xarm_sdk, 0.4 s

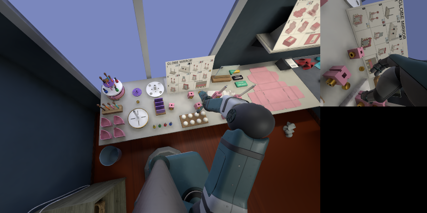R 370 557 143, 52 7 -85, -12 99 1, 55, tips 15 12 124, 24 82 125, 6 82 125. Base. Head 80 67. Camera -50 230 913, 7 38 -92, 99 -17 0
arm.set_servo_cartesian([370.4, 556.9, 143.2, 179.5, 31.8, -173.5])
arm.set_gripper_position(490)
arm.move_thumb(15.2, 11.6, 124.3)
arm.move_index(24.0, 81.8, 125.5)
arm.move_middle(6.4, 82.0, 125.3)
base.move(0.0, 0.0, 0.0)
head.move(80.1, 67.0)

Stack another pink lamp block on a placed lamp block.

arm.set_servo_cartesian([330.7, 546.7, 99.4, 180.1, 35.2, -167.3])
arm.set_gripper_position(493)
arm.move_thumb(15.3, 11.7, 124.4)
arm.move_index(24.0, 82.0, 125.5)
arm.move_middle(6.3, 82.0, 125.2)
base.move(0.2, 0.0, 0.0)
head.move(80.0, 67.0)
